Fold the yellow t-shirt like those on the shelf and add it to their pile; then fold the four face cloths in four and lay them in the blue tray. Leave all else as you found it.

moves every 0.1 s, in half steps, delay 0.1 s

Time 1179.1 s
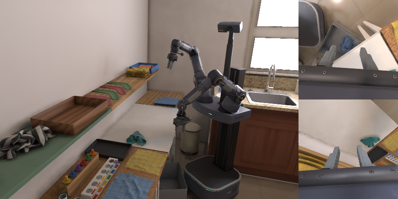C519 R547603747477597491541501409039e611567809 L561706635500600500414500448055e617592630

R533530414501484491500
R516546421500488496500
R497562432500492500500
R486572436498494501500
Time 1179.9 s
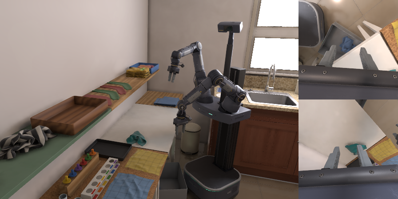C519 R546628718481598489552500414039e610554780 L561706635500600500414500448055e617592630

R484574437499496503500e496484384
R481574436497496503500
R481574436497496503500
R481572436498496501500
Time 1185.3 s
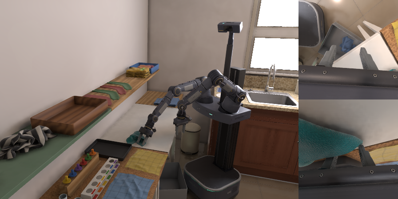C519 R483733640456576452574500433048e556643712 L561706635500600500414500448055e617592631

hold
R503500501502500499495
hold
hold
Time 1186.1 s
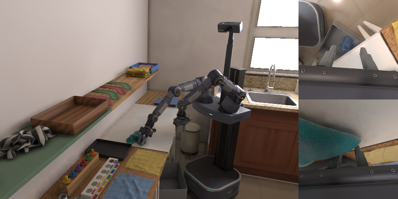C519 R483733640457577452574500433029e556643711 L561706635500600500414500448055e617592631

hold
R503500503500500500495
hold
hold
hold
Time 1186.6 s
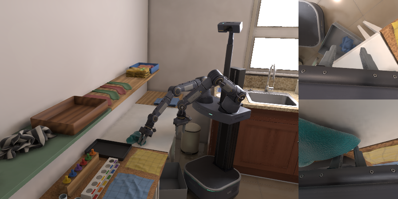C519 R483733640457576452574500433024e556643711 L561706635500600500414500448055e617592631

R503502501500500500496
hold
hold
hold
R503500501502500499495
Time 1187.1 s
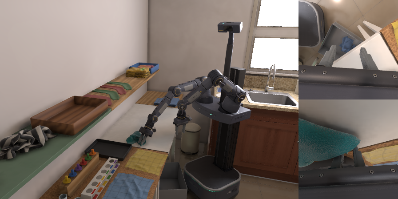C519 R483733640457576452574500433020e556643711 L561706635500600500414500448055e617592631

hold
hold
hold
R503500503500500500496
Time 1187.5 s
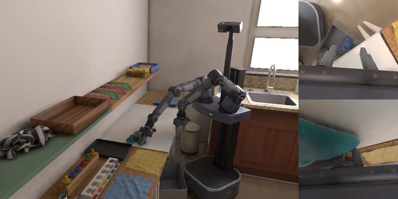C519 R482733640457577453574500433015e556643711 L561706635500600500414500448055e617592631

hold
hold
hold
R503500501500500500494
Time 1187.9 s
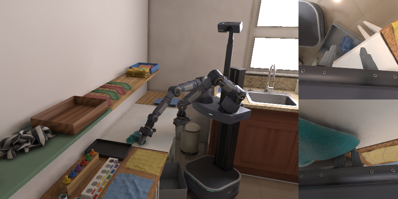C519 R482733640457577453574500433006e556643711 L561706635500600500414500448055e617592631

R503500501500500500494
hold
hold
hold
R503500501500500500490
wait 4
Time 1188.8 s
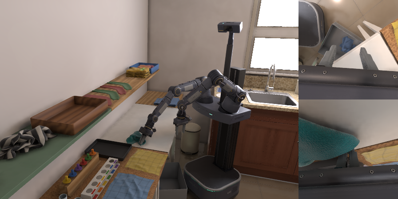C519 R482733640456576452574500433004e556643711 L561706635500600500414500448055e617592631

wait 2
R509476507
R516450513
R519432514
R522434515
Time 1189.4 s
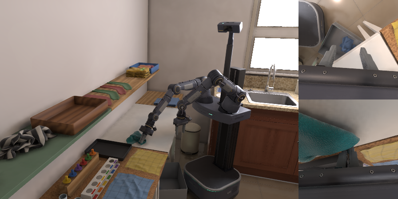C519 R485725642456576452574500433004e555631712 L561706635500600500414500448055e617592631

R527434528503500497500
R533436542506502493500
R537436552509502492500
R540438553509502492500
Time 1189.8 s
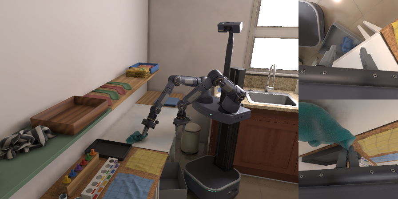C519 R490714648458579455574500432004e557612715 L561706635500600500414500448055e617592631

R539438551509502492500
R540438553509502492500
R539438551509502492500
R539438551509502492500
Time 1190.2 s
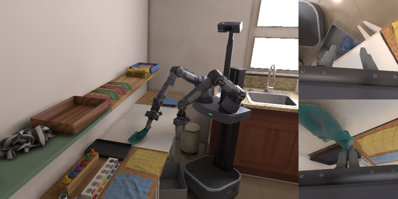C519 R498702658462584460573500432004e561595720 L561706635500600500414500448055e617592631

R539436551509502492500
R538438553509502492500 L503498503501498502497
R539438551508502492500 L505490511505488507497
R540438553508502492500 L507480521510478513500
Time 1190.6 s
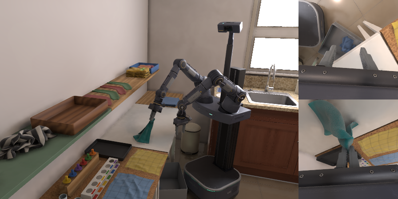C519 R505689669467588466572500431004e569581727 L561706635500600500415500447055e618591630

R540442553508502492500e539446529 L507474527514472518500
R537446556508502492500 L509474527514470518497
R536450554506502493500 L509476527513470516500
R537450556506504493500 L509474527513470516500
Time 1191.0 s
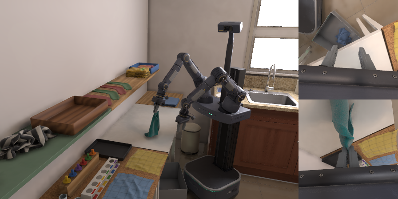C519 R514677681471591471571500430004e576570735 L562700641486599509429496429049e624585629

R537452556507504495500 L508474525512472517500
R537450556507502495500 L508474525512470519496
R537450556507502495500 L508474525514470518500
R537450556506504493500 L508474525514470518500
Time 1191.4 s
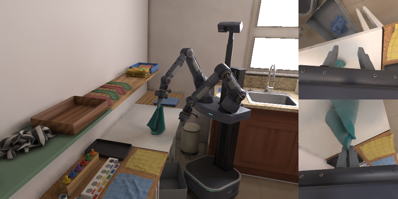C519 R521667692474593475570500428004e585562744 L564695646471595513446495416045e630579630

R537450556506504493500 L508474525513472516500
R537452556506504493500 L508474525512472517495
R537450556507502495500 L508474525512472519500
R540450557507502495500 L508474525514474518500
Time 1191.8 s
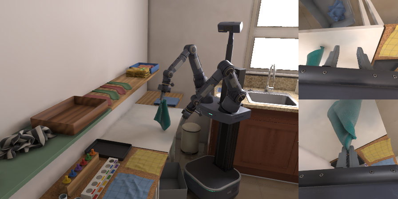C519 R529657703478595479568500427004e594556755 L565690651457589514465498406040e634573633

R539450555506504493500 L506478534516494517500
R537450556506504493500 L502484545515514520500
R536452563505504496500 L500486550516526522500
R532456571505504496500 L500484552517528523500
